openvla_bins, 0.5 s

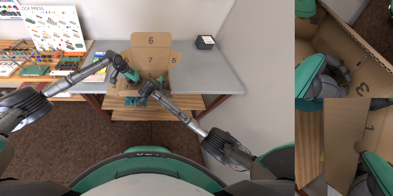R 115 -41 573, 78 28 56, -29 -64 72, 51, tips 15 3 125, 17 94 125, 6 43 74, -10 40 65, -21 39 59. L -107 -98 639, -28 25 93, -95 -20 -23, 8, tips 13 -40 123, 26 -50 118, 5 -76 121, -16 -95 119, -27 -91 109. Base. Head 0 52. Camera 1306, 0 -54 -84

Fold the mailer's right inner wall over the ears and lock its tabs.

139 125 128 128 128 128 96 128 128 128 127 125 128 128 128 128 128 128 128 128 128 128 128 128 128 128 128 128 0 128 128 128 128 128 128 128 128 128 128 128 128 128 128 128 128 128 128 128 128
